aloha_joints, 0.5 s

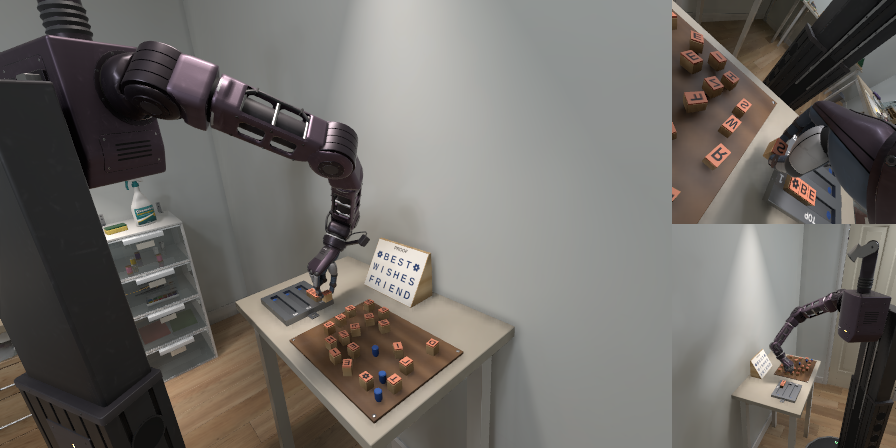R joints 50 49 -99 70 -72 70 42, 320 -273 63, 0 -1 -100, -87 50 0, 9, tips 13 25 104, 13 54 105, 6 37 53, -8 35 48, -18 34 44. Torso joints 893. Base. Camera -355 -658 491, 85 42 -30, 41 -91 -11
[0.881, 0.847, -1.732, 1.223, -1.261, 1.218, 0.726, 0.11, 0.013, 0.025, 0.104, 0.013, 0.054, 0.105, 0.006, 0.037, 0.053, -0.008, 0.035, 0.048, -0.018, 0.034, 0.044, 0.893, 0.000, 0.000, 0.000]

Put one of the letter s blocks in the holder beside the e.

[0.915, 0.531, -1.701, 0.959, -1.242, 1.277, 0.794, 0.00, 0.014, 0.036, 0.101, 0.014, 0.044, 0.102, 0.006, 0.037, 0.053, -0.008, 0.035, 0.048, -0.018, 0.035, 0.043, 0.893, 0.000, 0.000, 0.001]
